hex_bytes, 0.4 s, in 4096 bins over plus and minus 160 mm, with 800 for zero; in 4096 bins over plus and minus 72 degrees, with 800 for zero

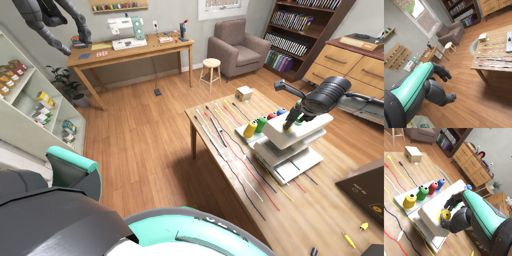R 374 381 337, 0 100 0, 69 0 72, 30, tips 15 24 124, 24 69 125, 6 69 126, -10 40 65, -22 39 58. L -272 98 339, 5 99 13, -34 13 -93, 40, tips 15 -19 125, 24 -74 126, 6 -74 125, -10 -40 66, -21 -40 59. Base. Head 20 48. Camera 645, -1 77 64, 100 2 0

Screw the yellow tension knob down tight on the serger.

80D7EC8007FF7F534AB2F8008008008008008008008008008008008007FC7FE81480080080080080080095B800800800800800800800800800800800800800800800800800800800800
